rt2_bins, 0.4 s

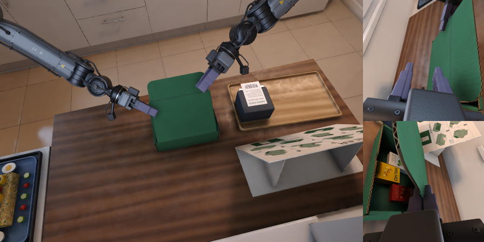R 388 -89 929, 44 81 -39, 62 4 78, 7. L 374 90 1015, 50 -72 -47, -71 -3 -71, 38. Base. Camera 814 1 1594, -49 1 -87, 14 99 -7

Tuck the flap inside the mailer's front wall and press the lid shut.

0 128 128 128 128 128 128 241 109 51 138 138 153 137 185 128 128 128
